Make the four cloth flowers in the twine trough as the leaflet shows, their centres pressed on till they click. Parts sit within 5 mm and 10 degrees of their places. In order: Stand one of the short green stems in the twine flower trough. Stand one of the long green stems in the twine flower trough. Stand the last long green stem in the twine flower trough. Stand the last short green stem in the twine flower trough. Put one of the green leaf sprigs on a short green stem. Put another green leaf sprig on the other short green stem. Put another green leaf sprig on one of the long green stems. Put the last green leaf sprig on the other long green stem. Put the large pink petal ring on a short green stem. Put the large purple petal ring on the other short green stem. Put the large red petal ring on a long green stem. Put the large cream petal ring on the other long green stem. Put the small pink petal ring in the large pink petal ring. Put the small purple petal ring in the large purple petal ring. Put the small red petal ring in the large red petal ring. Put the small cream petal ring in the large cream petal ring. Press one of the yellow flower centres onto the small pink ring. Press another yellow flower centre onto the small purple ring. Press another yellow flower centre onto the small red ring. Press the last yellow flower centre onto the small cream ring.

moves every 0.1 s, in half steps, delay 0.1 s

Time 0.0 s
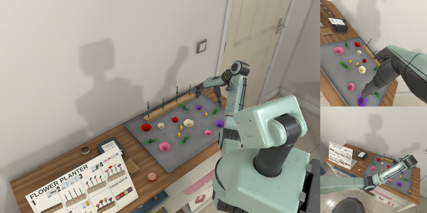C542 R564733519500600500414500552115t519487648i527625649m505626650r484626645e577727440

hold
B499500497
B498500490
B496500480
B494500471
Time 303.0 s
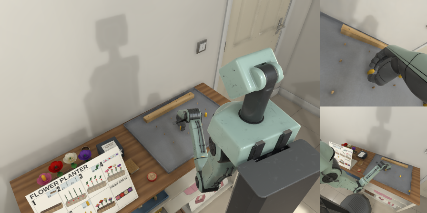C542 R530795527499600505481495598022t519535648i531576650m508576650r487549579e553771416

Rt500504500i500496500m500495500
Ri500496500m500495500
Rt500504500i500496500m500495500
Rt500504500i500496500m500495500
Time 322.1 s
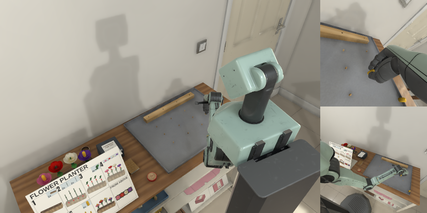C542 R572789557500600506509494599007t519542649i531566650m508569650r487549573e564760442

R500488500
hold
hold
R489498494500498500500
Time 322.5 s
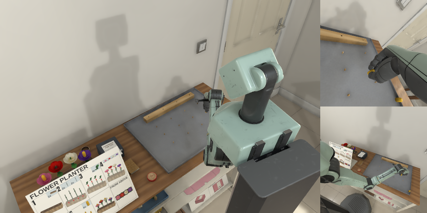C542 R572785557500600506509494599007t519542649i531566650m508569650r487549573e564760443

R476494485
R455490471500496500500
R433484459500492500500
R412476448498490499500
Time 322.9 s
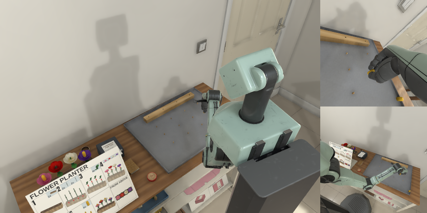C542 R567784553500600506508494600007t519542649i531566650m508569650r487549573e562761440

R397470439498486499500
R390468438500484500500
R390466438499482502500
R390464438497478501500
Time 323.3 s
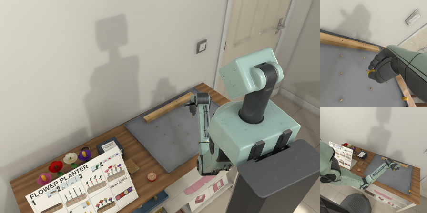C542 R542777539501600507496493600007t519542649i531566650m508569650r487549573e553766431

R390462438497476501500
R390464435499476502500
R390464435499474502500
R392462434497472501500
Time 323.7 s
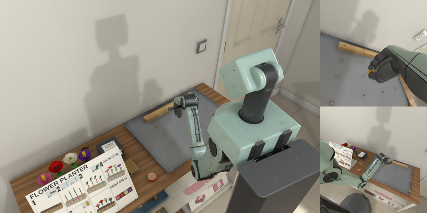C542 R519769525500600507479493598007t519542649i531566650m508569650r487549573e546767427

R393462433497472501500
R394464431499472502500
R393466428499470502500
R393468428500470500500
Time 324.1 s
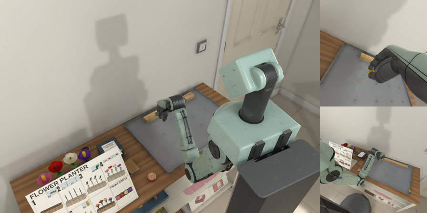C542 R495761510498600507459493591007t519542649i531566650m508569650r487549573e539766426

R394468426500468500500t502506499i499498499m500496498
R395470425497468501500
R395470425497468501500
R395472425499470502500
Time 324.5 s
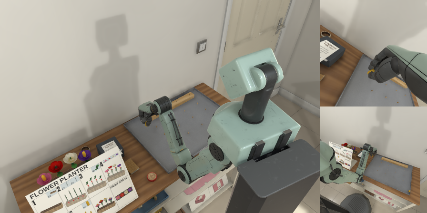C542 R473754494498600506439494579007t520542649i531567650m509569650r487549573e529764425

R395474422499470502500
R395476422499470502500
R396476423500470500500
R396478423500470500500
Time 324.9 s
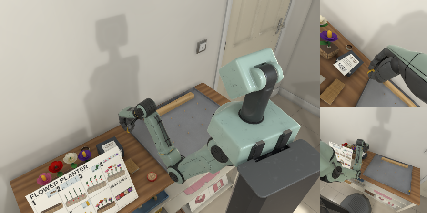C542 R453750479497600506425493566007t521542649i531567650m509569650r487549573e520761424

R394480424499470502500
R393480425499472502500
R394482426499474502500
R392484427499476502500
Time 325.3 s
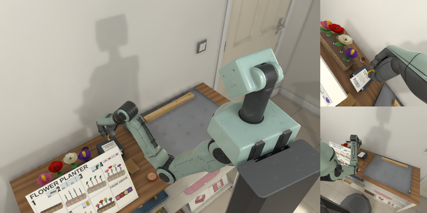C542 R430745463496600506413494548007t521542649i531567650m509568650r487549573e507756421

R389486428499478502500
R389488428499478502500
R390490431501480503500
R391494433501482503500
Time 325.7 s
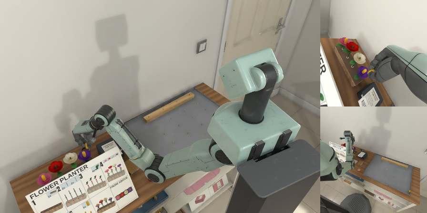C542 R403742445496600504405495530007t521542649i531567650m509568650r487549573e491746415

R391498436501484503500
R403502445500488504500
R419506456500492504500
R446506470
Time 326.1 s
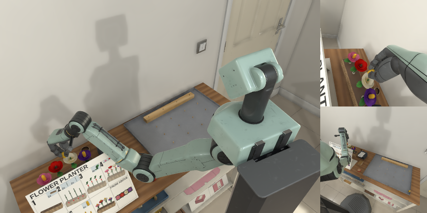C542 R381742431495600504402495520007t521542649i531567650m509568650r487549573e480736410

R467504485t500506498m499497499
R485502494499498502500
hold
hold
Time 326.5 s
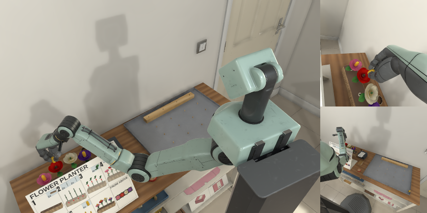C542 R374743428495600504402494518007t520542649i531567650m508569650r487549573e478734409

R500500500
R500502500
R499510497502500501500
R500518496
